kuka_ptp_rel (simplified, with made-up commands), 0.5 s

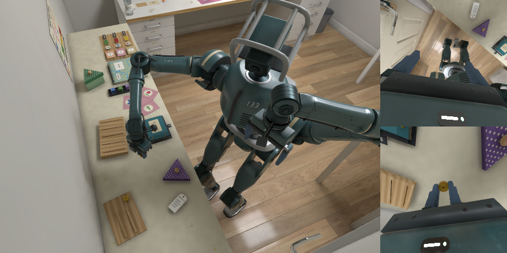R joints 94 48 -111 100 -90 71 -140, 465 -235 97, 0 1 -100, -20 98 1, 23. L joints -6 135 50 111 -32 100 -129, 279 215 481, 0 0 -100, 0 -100 0, 110. Torso joints 415. Base. Camera 728 366 1114, -42 -45 -79, -74 67 2

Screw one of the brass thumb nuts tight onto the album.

R: PTP_REL {A1 -0.08, A2 -0.18, A3 0.01, A4 -0.28, A5 0.08, A6 0.01, A7 -0.11}
R: GRIP(0.0)
L: PTP_REL {A1 -0.19, A2 0.02, A3 -0.08, A4 -0.13, A5 -0.12, A6 -0.03, A7 -0.14}
SET_base({forward -43.5, left -18.0, turn_left -8.73})
